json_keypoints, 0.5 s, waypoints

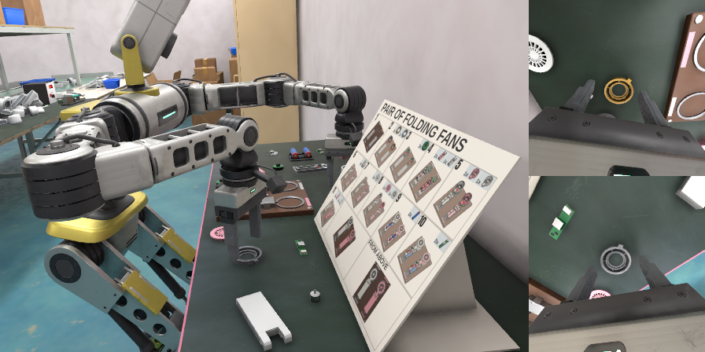R 341 -250 786, 0 0 -100, -28 -96 0, 76. L 539 74 788, 0 0 -100, -100 7 0, 76. Base. Camera 512 -915 1155, -18 93 -33, 98 17 -5
{"right": {"points": [341.0, -250.3, 906.4, 354.5, -203.7, 786.5, 327.1, -295.8, 786.2]}, "left": {"points": [539.2, 74.2, 908.1, 491.2, 77.3, 788.2, 587.0, 70.4, 788.1]}, "base": [0.0, 0.0, 0.000]}

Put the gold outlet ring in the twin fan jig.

{"left": {"points": [533.0, 87.9, 908.0, 487.2, 102.4, 788.0, 578.7, 73.2, 788.0]}}
